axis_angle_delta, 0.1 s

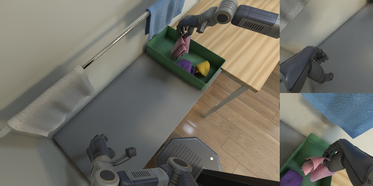R 557 -392 167, 8 5 -100, 100 0 8, 4, tips 11 40 122, 21 58 125, 4 60 125, -12 55 121, -28 56 109. L 451 236 124, -2 -10 -99, -98 18 0, 45, tips 15 -17 124, 21 -77 125, 4 -77 125, -12 -78 122, -28 -79 109. Camera 315 171 775, 28 -28 -92, -74 -67 -3

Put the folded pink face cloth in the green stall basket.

right position: 1.0 0.0 -1.8; rotation: 0.03 1.00 -0.06 3.4; gripper: 0.0; thumb: 0.5 1.1 -0.4; index: -0.1 -0.8 -0.3; middle: 0.0 -0.5 -0.2; ring: 0.0 0.0 0.0; little: 0.0 0.0 0.0
left position: 0.0 0.0 0.0; gripper: 4.5; thumb: 0.0 0.0 0.0; index: 0.0 0.1 0.0; middle: 0.0 0.0 0.0; ring: 0.0 0.0 0.0; little: 0.0 0.0 0.0
